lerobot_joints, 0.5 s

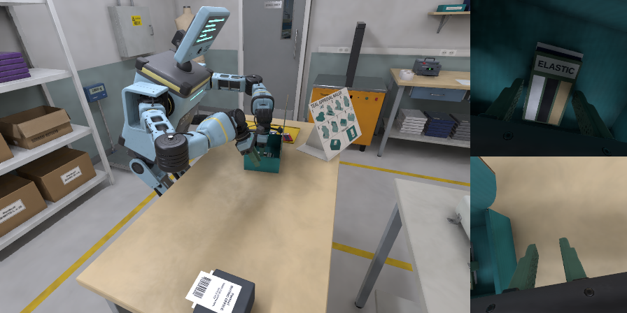R joints 109 56 -85 128 -122 82 -107, 498 -224 114, 47 1 -88, 1 -100 -1, 30. L joints 114 11 -102 87 -92 77 -103, 494 -2 23, -1 -1 -100, 1 -100 1, 68. Torso joints 394. Base. Camera 609 -1078 650, -20 84 -51, 97 22 -2
{"right_j1.pos": 108.7, "right_j2.pos": 55.5, "right_j3.pos": -84.9, "right_j4.pos": 127.6, "right_j5.pos": -121.8, "right_j6.pos": 81.9, "right_j7.pos": -106.8, "right_grip.pos": 28, "left_j1.pos": 114.3, "left_j2.pos": 10.6, "left_j3.pos": -101.8, "left_j4.pos": 86.8, "left_j5.pos": -92.3, "left_j6.pos": 77.1, "left_j7.pos": -102.7, "left_grip.pos": 62, "t1.pos": 394.4, "forward.pos": 0.0, "left.pos": 0.0, "turn_left.pos": 0.0}

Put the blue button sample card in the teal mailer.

{"right_j1.pos": 108.6, "right_j2.pos": 55.4, "right_j3.pos": -85.0, "right_j4.pos": 127.5, "right_j5.pos": -121.9, "right_j6.pos": 81.9, "right_j7.pos": -106.7, "right_grip.pos": 28, "left_j1.pos": 121.9, "left_j2.pos": 14.1, "left_j3.pos": -98.2, "left_j4.pos": 92.5, "left_j5.pos": -85.6, "left_j6.pos": 81.8, "left_j7.pos": -101.7, "left_grip.pos": 64, "t1.pos": 394.8, "forward.pos": 0.1, "left.pos": 0.0, "turn_left.pos": 0.0}
